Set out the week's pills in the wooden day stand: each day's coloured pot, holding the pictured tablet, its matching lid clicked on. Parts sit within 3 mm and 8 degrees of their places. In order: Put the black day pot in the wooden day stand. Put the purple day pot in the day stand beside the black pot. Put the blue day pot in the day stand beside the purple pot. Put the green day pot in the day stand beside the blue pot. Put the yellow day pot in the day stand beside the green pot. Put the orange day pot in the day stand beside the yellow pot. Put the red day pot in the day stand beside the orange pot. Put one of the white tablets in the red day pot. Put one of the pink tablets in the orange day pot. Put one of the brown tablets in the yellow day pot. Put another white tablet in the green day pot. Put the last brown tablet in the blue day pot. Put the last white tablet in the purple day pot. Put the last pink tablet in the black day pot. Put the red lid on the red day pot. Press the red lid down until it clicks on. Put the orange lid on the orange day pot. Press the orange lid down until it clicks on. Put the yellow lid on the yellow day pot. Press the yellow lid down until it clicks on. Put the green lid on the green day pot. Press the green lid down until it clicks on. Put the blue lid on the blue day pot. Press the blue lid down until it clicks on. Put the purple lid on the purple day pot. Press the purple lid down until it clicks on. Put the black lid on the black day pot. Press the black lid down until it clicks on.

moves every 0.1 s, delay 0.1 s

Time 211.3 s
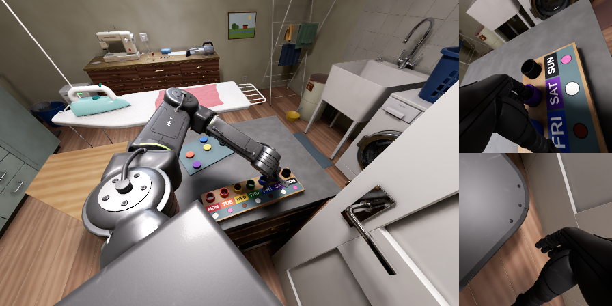C547 R543752178469587461566549557080t513490603i518589604m503590605r489590602l476588586e547629182 L541631333491599490434486426055t513507604i513415605m505463563r492467556l482467550e464559347 E548547

L499478500
L499483504501499499500e495490500
L499489510503498497500
L499495521504494497500
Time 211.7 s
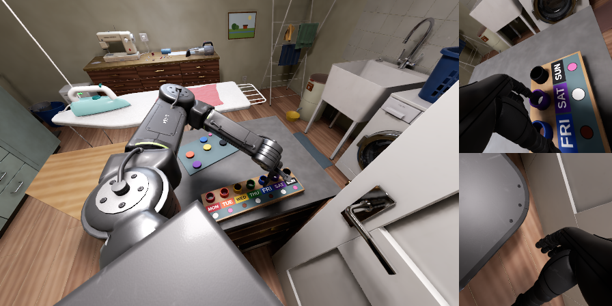C547 R543752178469587461567549557080t513490603i518589604m503590605r489590602l476588586e547629182 L541626334492599491435488425055t513507604i513415605m505463563r492467556l482467550e462556347 E548547

L499497532505489497500
L500498543505484497500
L500498549505481497500
L500499549505482497500
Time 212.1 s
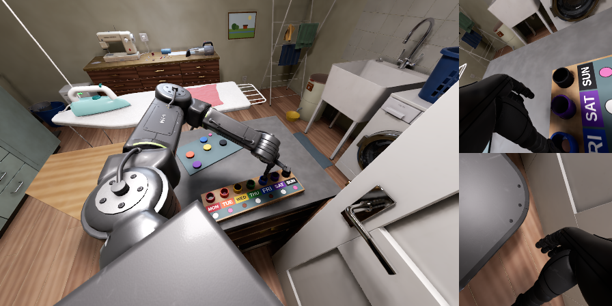C547 R543752178469587461567549557080t513490603i518589604m503590605r489590602l476588586e547629182 L542625348497600495448494415055t513507604i513415605m505463563r492467556l482467550e460556347 E548547

L499499544505484497500
L499499533504488498500
L499499522503493499500e503498500
L500499511
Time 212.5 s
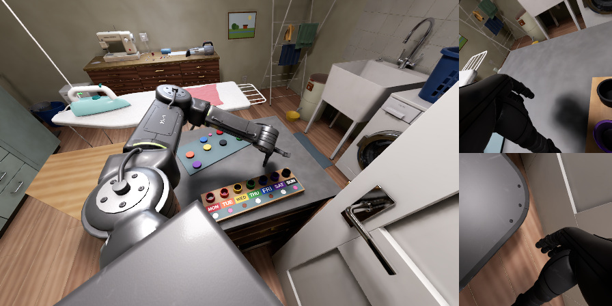C547 R543752178469587461567549557080t513490603i518589604m503590605r489590602l476588586e547629182 L541625361500600499462499408055t513507604i513415605m505463563r492467556l482467550e460557347 E548547

L500499504501499500500
hold
hold
hold
L496499502t500495500i500506498
